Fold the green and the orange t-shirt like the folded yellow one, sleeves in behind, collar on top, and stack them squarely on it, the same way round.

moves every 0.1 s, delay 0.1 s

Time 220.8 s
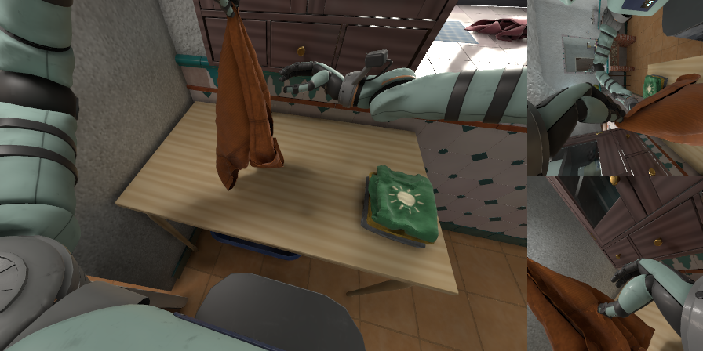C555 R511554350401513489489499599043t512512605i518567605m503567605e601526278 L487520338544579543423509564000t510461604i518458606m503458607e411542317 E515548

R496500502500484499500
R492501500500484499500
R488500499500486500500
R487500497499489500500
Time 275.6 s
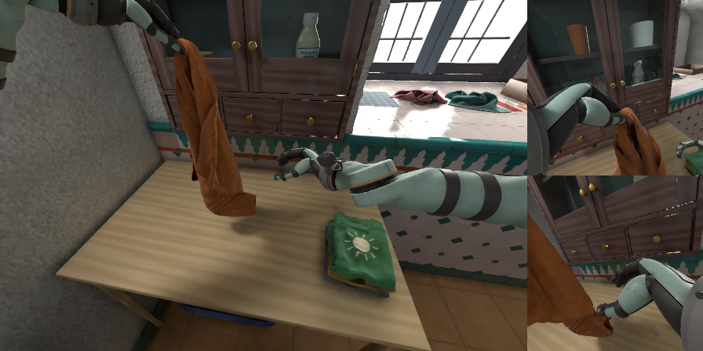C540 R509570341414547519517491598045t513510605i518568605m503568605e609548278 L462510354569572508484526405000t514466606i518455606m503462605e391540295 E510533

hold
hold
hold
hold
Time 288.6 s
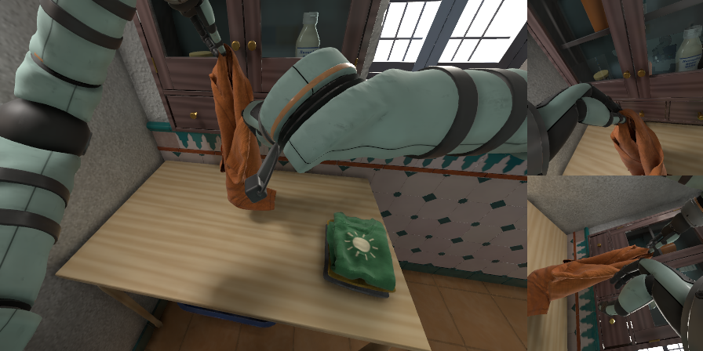C540 R499544328514580558443459571036t513515605i518563605m503563605e581522288 L478512362539588527543509410000t514465605i518455606m503462605e423530311 E510533

R479516501507507505500t500505500i500497500m500498500
R480516501507508505500t500499500i500501500m500500501
R482515500508508505500i500501500
R483515500509508505500m500501500
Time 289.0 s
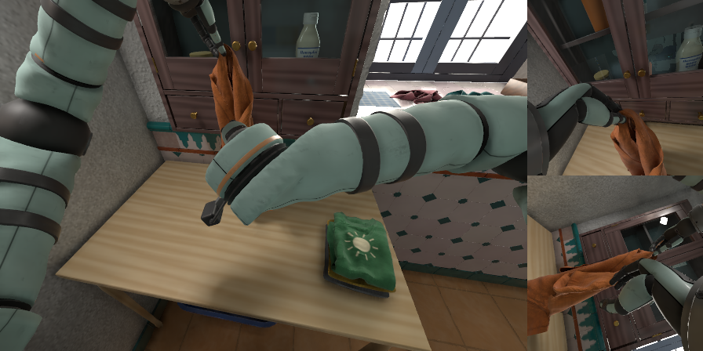C540 R490552329516575564455448572029t513519604i518560605m503561605e568525292 L478512363539588527543509410000t514465605i518455606m503462605e423530311 E510533

R484514503509508505500
R487513507509508504500
R489513510509507503500
R491512513509507503500
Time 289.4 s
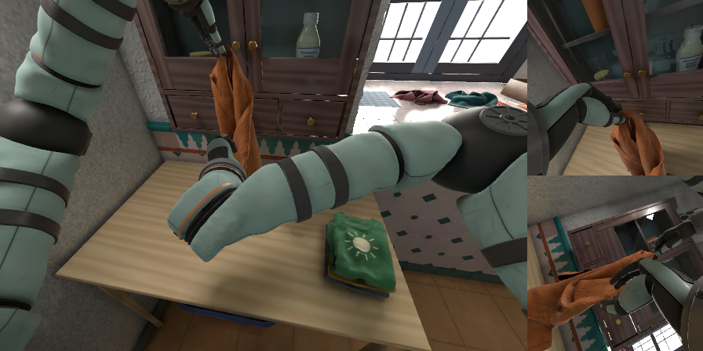C540 R483558332519567572468435569032t513517604i518562605m503562605e555530294 L478512363539588527543509410000t514465605i518455606m503462605e423530311 E510533

R493511514508506504500
R495510515508506503500
R496508515507506503500e484509499
R498506514506505503500e487508499
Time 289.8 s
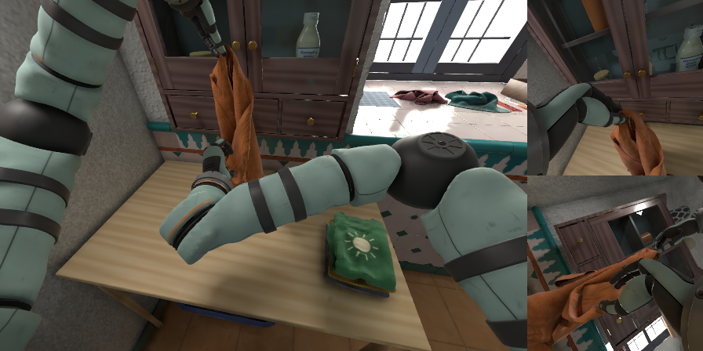C540 R479564339524559577478426563032t513517604i518562605m503562605e547537295 L479512363539588527543509410000t514465605i518455606m503462605e423530311 E510533

R499504509505503502500e493508500
R500502503e496504500
hold
hold
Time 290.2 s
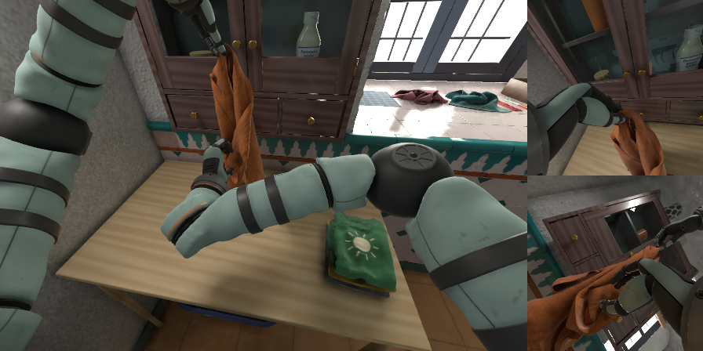C540 R478566343526554580483421559032t513517604i518562605m503562605e543540294 L479512362540588527543509410000t514465605i518455606m503462605e424530311 E510533

hold
hold
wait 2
R501498498503500500500t500497500i500503500m500503500
R500499498506500500500t500491500i500509500m500508500
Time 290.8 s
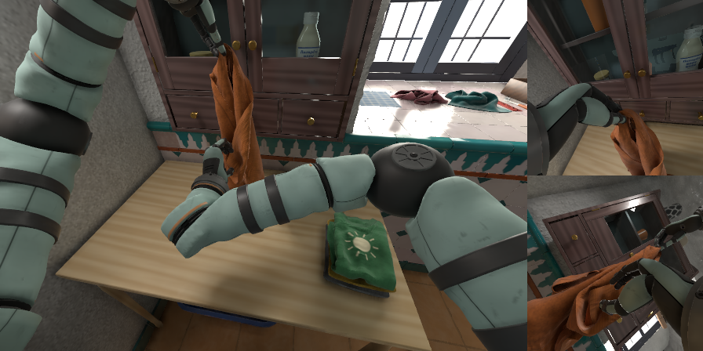C540 R478566344526554580483421559032t513517604i518562605m503562605e543540295 L478512362540588527543509410000t514465605i518455606m503462605e424530311 E510533

R500501499508499501500m500508500
R500502499508499501500
R500502499509499500500
R500502499510498500500
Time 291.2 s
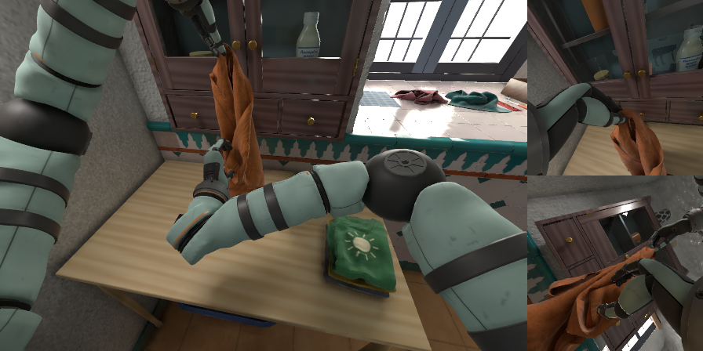C540 R478566344525546585483415551048t513509604i518570605m503570605e542543295 L479512362540588527543509410000t514465605i518455606m503462605e424530311 E510533

R501504500510498500500
R502504501510499501500
R502504502509499501500
R502504503507499500500
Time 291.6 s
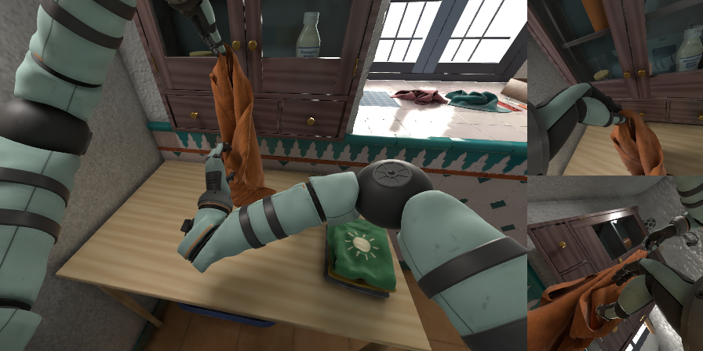C540 R477568345524535591482410539049t513508604i518570605m503570605e541547295 L479512362540588527543509410000t514465605i518455606m503462605e424530311 E510533

R504504509504499500500e501506500
R505503514
R504501509
hold
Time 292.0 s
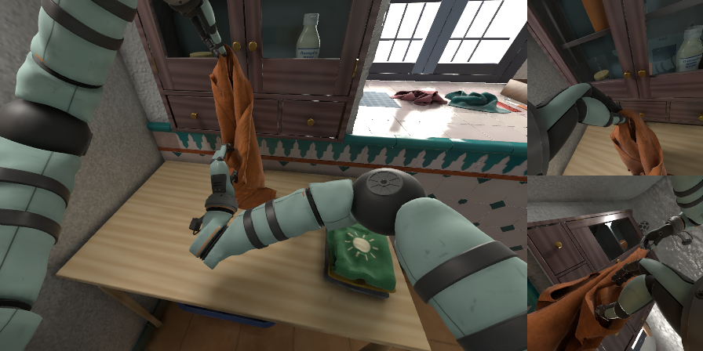C540 R478571350522527594482406531050t513508604i518570605m503570605e541550295 L479512363540588528543509410000t514465605i518455606m503462605e424530311 E510533

R501498499
hold
hold
hold
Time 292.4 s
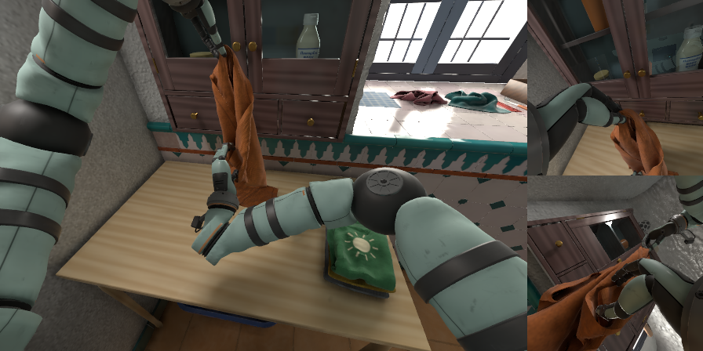C540 R479571350522527594482407531050t513508604i518570605m503570605e541550295 L479513363540588527543509410000t514465605i518455606m503462605e423530311 E510533

hold
hold
hold
hold
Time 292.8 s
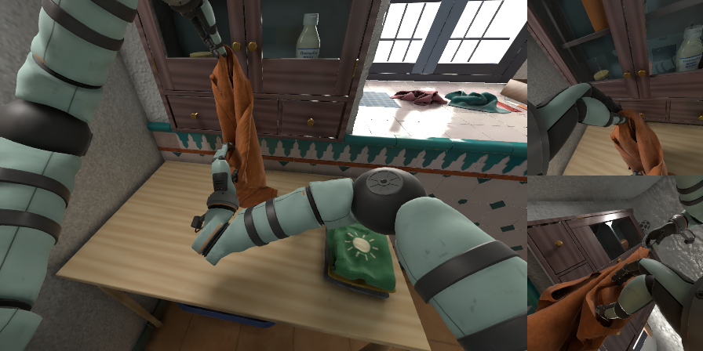C540 R479571350522527594482407531050t513508604i518570605m503570605e541549295 L479512363540588527543509410000t514465605i518455606m503462605e423530311 E510533

hold
hold
hold
hold
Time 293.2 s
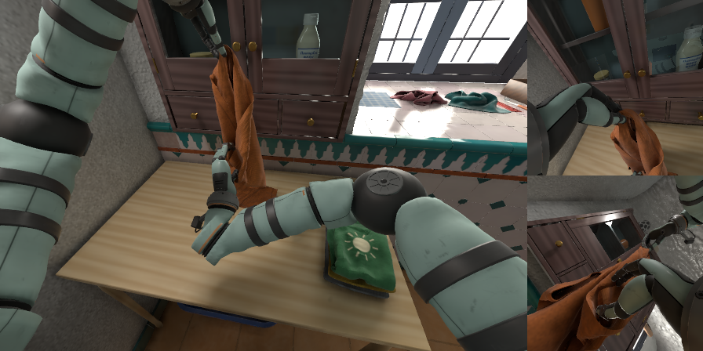C540 R479571350522527594482407531050t513508604i518570605m503570605e541549295 L479513363540588527543509410000t514465605i518455606m503462605e423530311 E510533

hold
hold
hold
hold
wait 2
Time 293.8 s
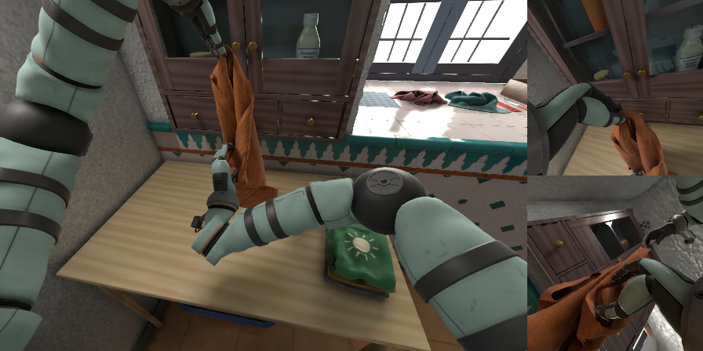C540 R479571350522527594482407531050t513508604i518570605m503570605e541549295 L479512363540588527543509410000t514465605i518455606m503462605e423530311 E510533

hold
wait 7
R502500500506499499500
R502501502512497498500e502516501
R502502503513496498500
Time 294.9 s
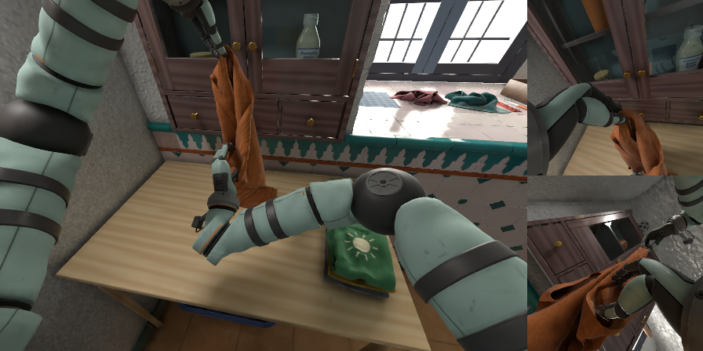C540 R479571351522523595482406527050t513508604i518570605m503570605e541550295 L479512363540588527543509410000t514465605i518455606m503462605e424530311 E510533

R503502503512497498500e502516500
R502500500508498499500
R501499498
R500498498501500500500
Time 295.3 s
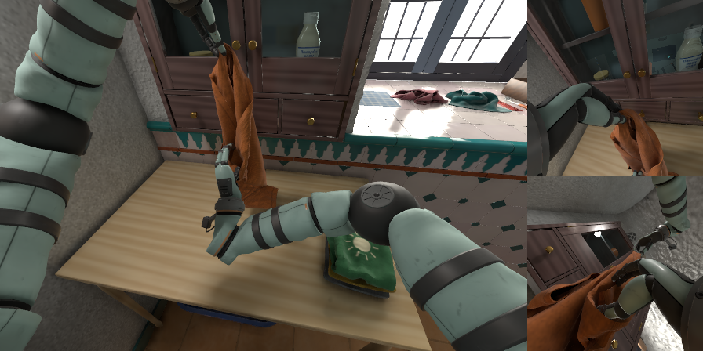C540 R479571352518507598478403511050t513508604i518570605m503570605e542556295 L479512362540588527543509410000t514465605i518455606m503462605e423530311 E510533

hold
hold
hold
hold
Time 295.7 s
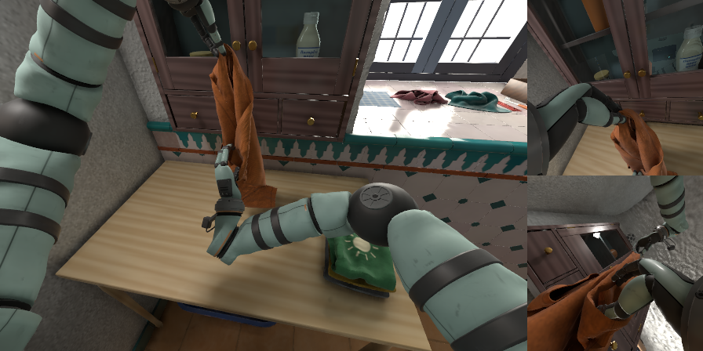C540 R479571352518506598478403510050t513508604i518570605m503570605e542557295 L478512362540588527543509410000t514465605i518455606m503462605e424530311 E510533

R502498499
R502498499
R502498499
hold
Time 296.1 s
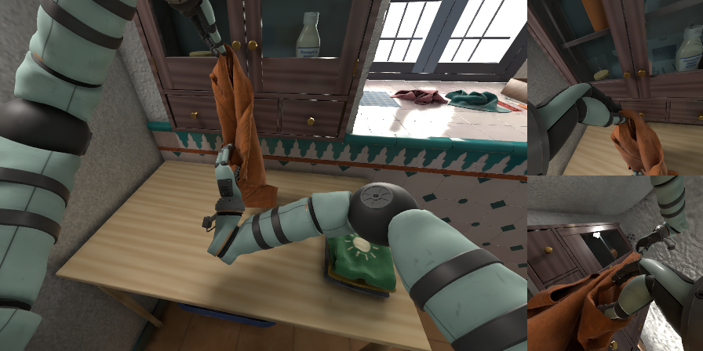C540 R479571352518506598478403510050t513508604i518570605m503570605e542557295 L479512362540588527543509410000t514465605i518455606m503462605e423530311 E510533

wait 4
Rt500504500i500497500m500497500
R501498499t500506500i500494500m500495500
R501498500m500495500
R501498500t500505500i500495500m500495500
R501498500t500504500i500495500m500495500
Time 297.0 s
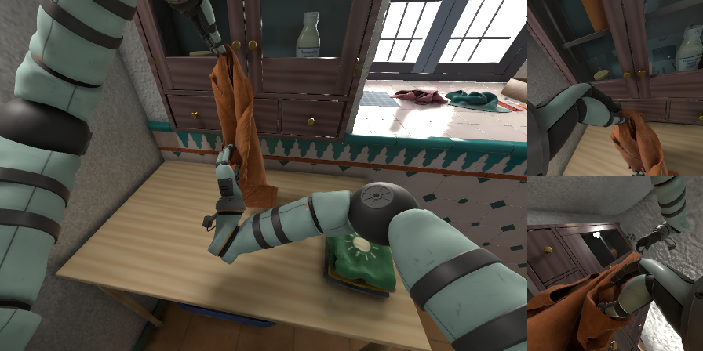C540 R479571353518506598478403510041t513513604i518566605m503566606e542556295 L478512362540588527543509410000t514465605i518455606m503462605e423530311 E510533

Rt500504500m500495500
R501498499t500504500i500496500m500494500
R502498500t500504500i500496500m500494500
Rt500504500i500496500m500494500
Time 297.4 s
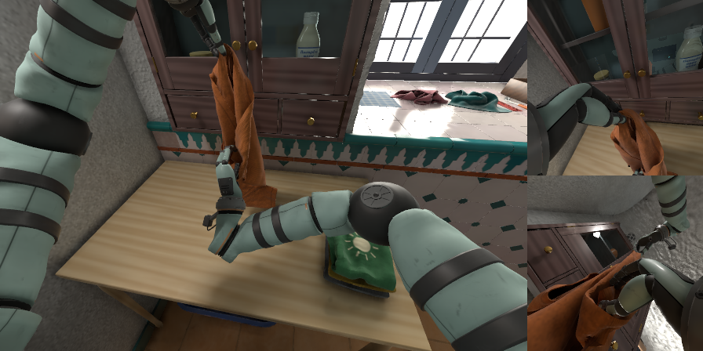C540 R479571353518506598478403510031t513517604i518561605m504561606e542556295 L479512362540588527543509410000t514465605i518455606m503462605e423530311 E510533

R501498500t500504500i500496500m500494500
Rt500504500i500496500m500494500
R501498500t500504500i500496500m500494500
Rt500504500i500496500m500494499
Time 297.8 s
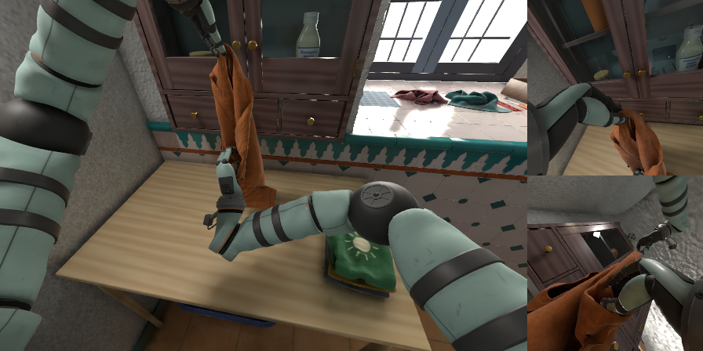C540 R480571354518506598478403510021t513521604i518556605m504553606e542556295 L479512362540588527543509410000t514465605i518455606m503462605e423530311 E510533

Rt500504500i500496500m500494499
R501498499t500504500i500496500m500495500
Rt500505500i500496500m500495500
R501498499t499505500i500496500m500495500
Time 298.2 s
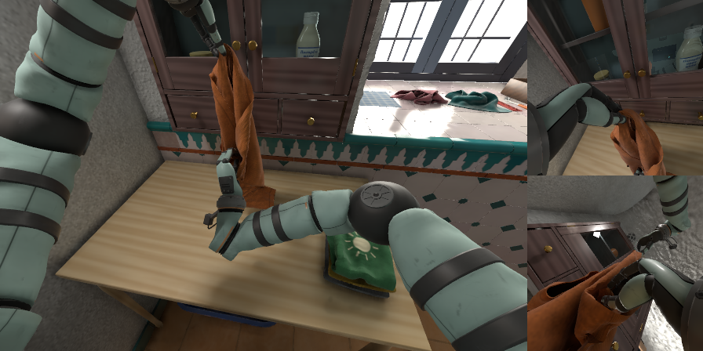C540 R480571354518506598478403510011t513525605i518551605m504546605e542556295 L478512362540588527543509410000t514465605i518455606m503462605e423530311 E510533

Rt499505500i500496500m500495500
Rt500505500i500495500m500495500
Rt500505500i500495500m500496500
Rt500506500i500495500
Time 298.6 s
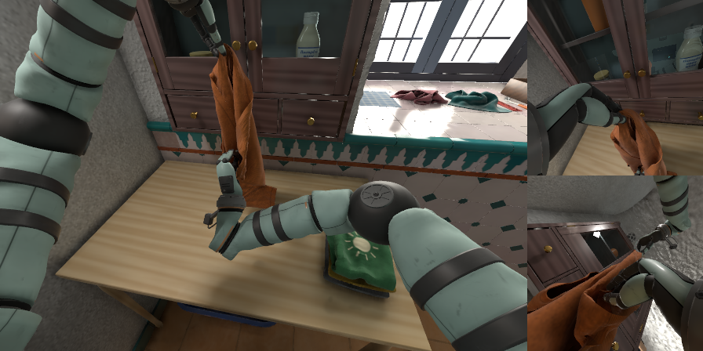C540 R480571354518506598478403510001t513531605i518547605m503541606e542556295 L478512362540588527543509410000t514465605i518455606m503462605e423530311 E510533

Rt500507499i500494499m500497499
Rt500508499i500494498
Rt501510497m501495498
Rt502523491i498487494m501491495
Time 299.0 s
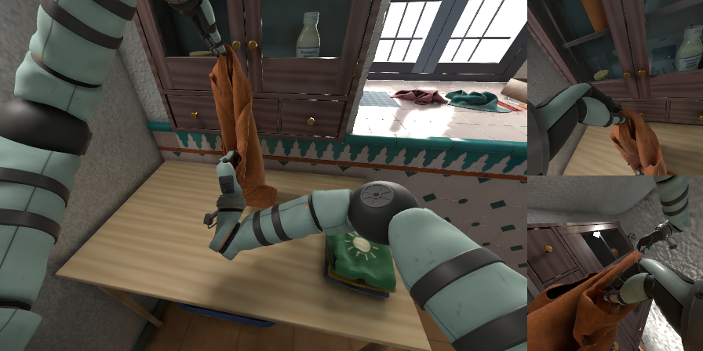C540 R480571354518506598478403510000t512532606i518543606m503541607e542556295 L479512362540588527543509410000t514465605i518455606m503462605e423530311 E510533

Rt504533483i497480490m502487492
Rt505535480i498477488m502486491
Rm503487492
Rt504533481
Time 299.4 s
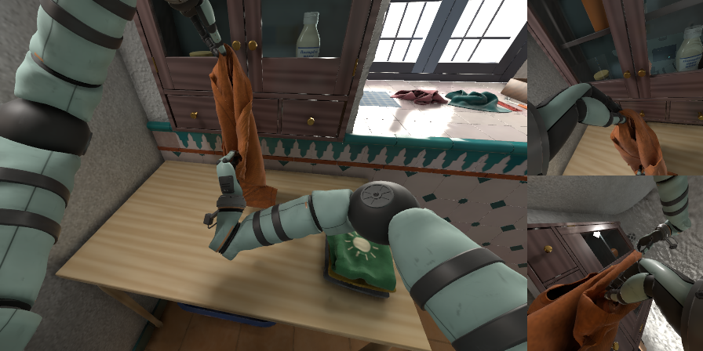C540 R480571354518506598478403510000t513535605i518543606m503539606e542556295 L478512362540588527543509410000t514465605i518455606m503462605e423530311 E510533

hold
hold
hold
hold
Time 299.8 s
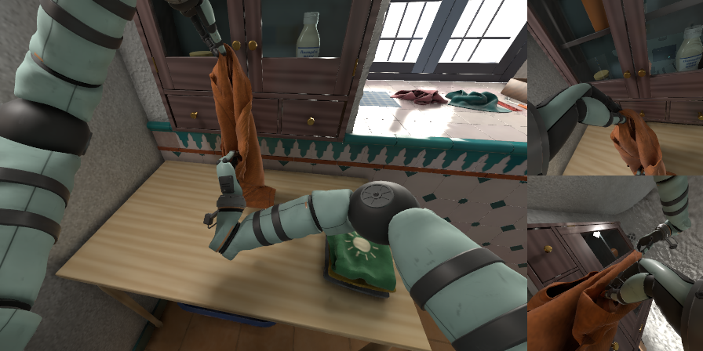C540 R480571354518506598478403510000t513536605i518544606m503539606e542556295 L478512362540588527543509410000t514465605i518455606m503462605e423530311 E510533

hold
hold
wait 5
R501500491497499502500
R501502483493497503500
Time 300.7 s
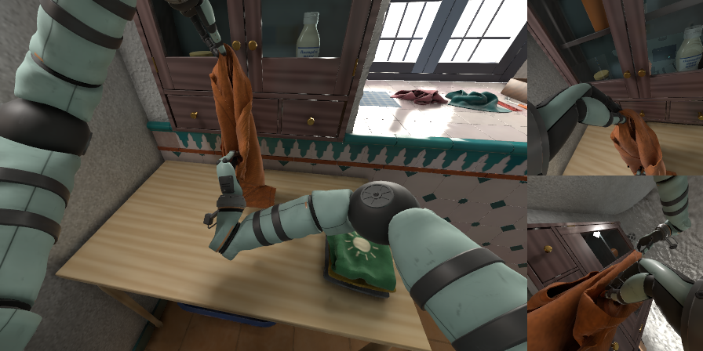C540 R480571354518507598478403511000t513536605i518544606m503539606e542556295 L479512362540588527543509410000t514465605i518455606m503462605e424530311 E510533

R502502479491496504500
R503503478490496505500
R504502480489496505500e513499502
R505500482488495505500e514495502
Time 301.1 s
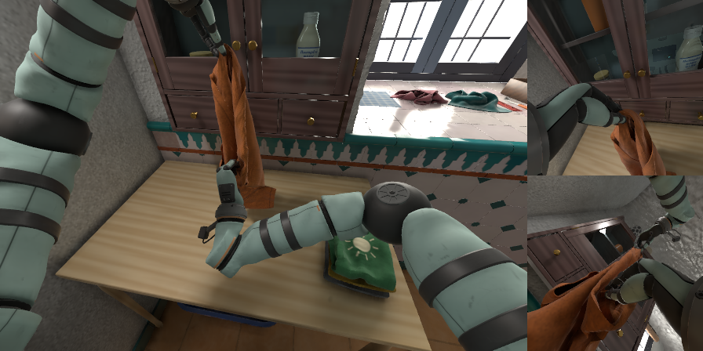C540 R480573345511522597484404524000t513536605i518544606m503539606e548557296 L479512362540588527543509410000t514465605i518455606m503462605e423530311 E510533

R506498484488493504500e518490502
R508497486488491502500e521483502
R510497487488490501500e523478501
R511496487488490501500t504531482
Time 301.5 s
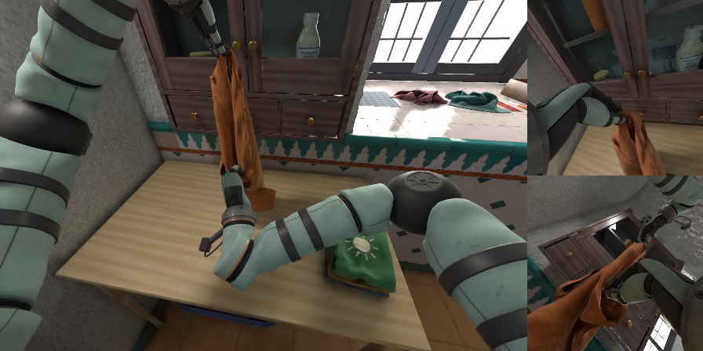C540 R482574339498540592484409539000t513536604i518544606m503539606e556553297 L478512363540588527543509410000t514465605i518455606m503462605e423530311 E510533

R512495488488490501500
R513495490488490501500
R513494491488490501500
R514494492489490501500e526471491
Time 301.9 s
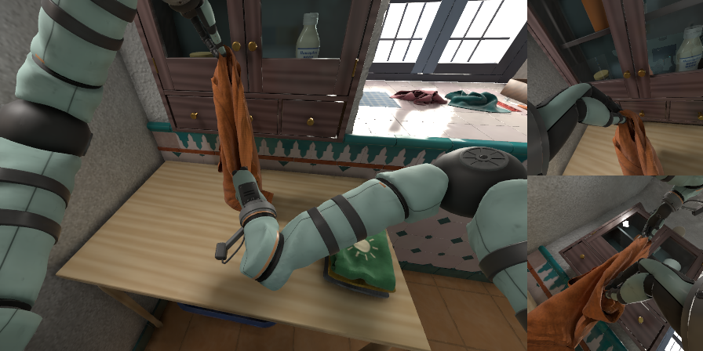C540 R487573334484556581478418552000t513536604i518544606m503539606e567543296 L478512363540588527543509410000t514465605i518455606m503462605e423530311 E510533

R514493493490491501500e525471489
R513493494490492501500
R512492495491493501500
R511493497492494501500
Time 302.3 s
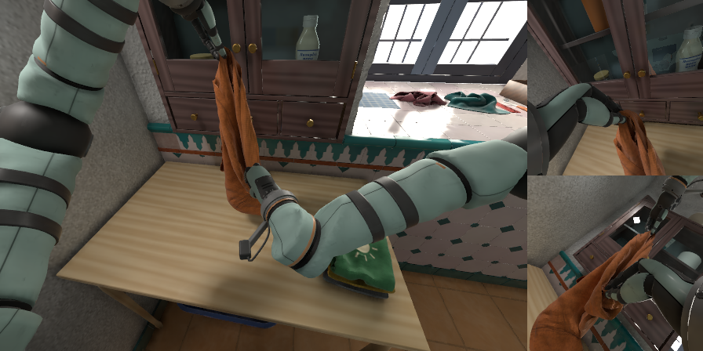C540 R492572332473567569472426561000t513537604i518543606m503539606e578532292 L478513363540588528543509410000t514465605i518455606m503462605e423530311 E510533

R507495498
R503498499499499500500
hold
hold
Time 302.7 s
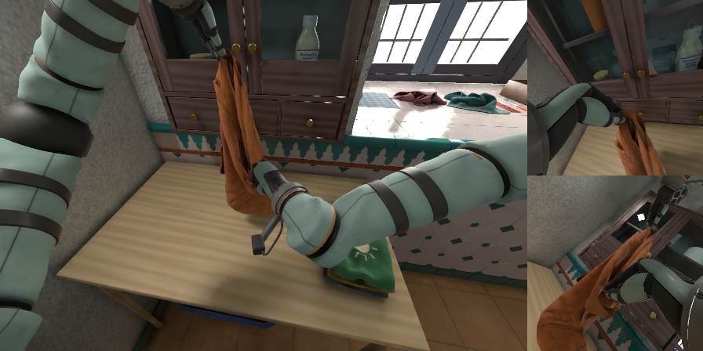C540 R494571331470571564469429564000t513537604i518543606m503539606e583528289 L478513363539588527543509410000t514465605i518455606m503462605e423531311 E510533

hold
R500498498
hold
hold
hold
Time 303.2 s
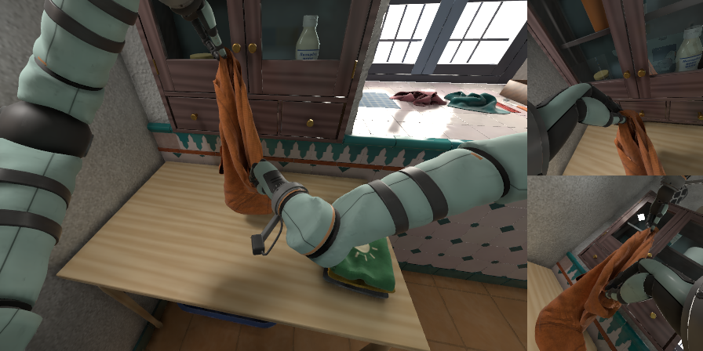C540 R494571331470571564470429564000t513537604i518543606m503539606e583528289 L478513363539588527543509410000t514465605i518455606m503462605e423530311 E510533

hold
hold
hold
hold
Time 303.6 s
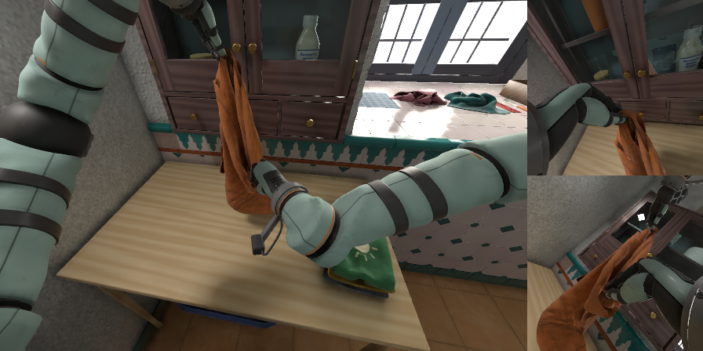C540 R494571331470571564470429564000t513537604i518543606m503539606e583528289 L478513363539588527543509410000t514465605i518455606m503462605e423530311 E510533

hold
R504494500497500501500 L496499498500502500500
R508490502495501503500 L491500497501505499500
R510487502494502503500 L488501496502506499500
R510486502493501503500 L487501496502506499500
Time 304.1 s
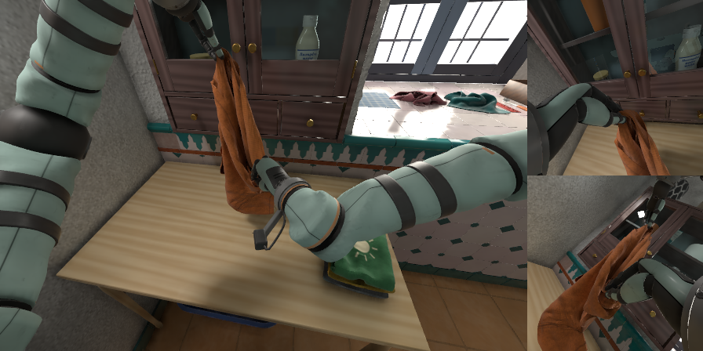C540 R495569332469572562471431566000t513537604i518543606m503539606e585526288 L477513363540588527541509409000t514465605i518455606m503462605e421532311 E510533

R510485502493501504500e511485488 L486501496502506499500
R511483503493502504500e510486488 L485502496503507499500
R512482504492503504500e511488488 L485502497503507498500
R511481505491502505500e510486487 L484501497502507498500
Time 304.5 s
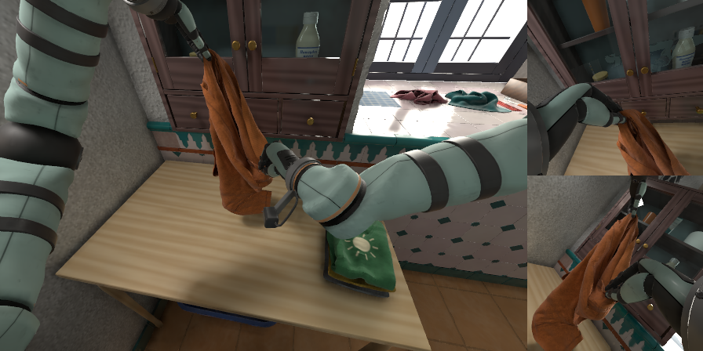C540 R500562333466577554476438574000t513537604i518543606m503539606e590519282 L470514361545586526531512406000t514465605i518455606m503462605e415538310 E510533

R511481504491502505500 L483503496502508498500
R511479505491502504500 L483503496503509498500
R510478506491503505500 L483503496503509499500
R509478506491503506500 L483503497502508499500
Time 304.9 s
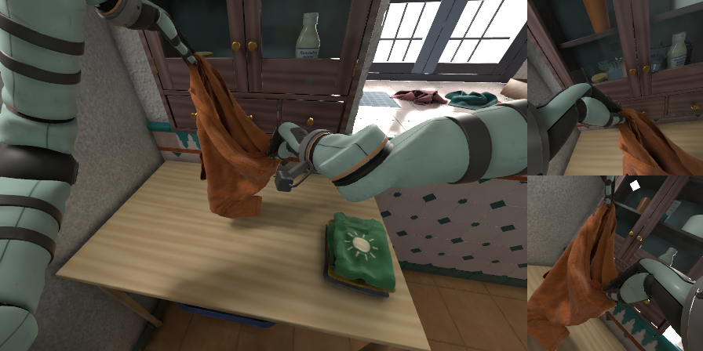C540 R504555335462581544483447583000t513537604i518543606m503539606e595513276 L463516360551583523520515403000t514465605i518456606m503462605e410546309 E510533

R509477505492503507500 L484504497502508498500
R509476506494504507500 L484503496502508497500
R508476506495505508500 L484503496502508498500
R508476506495505508500e501492492 L484503497503508498500
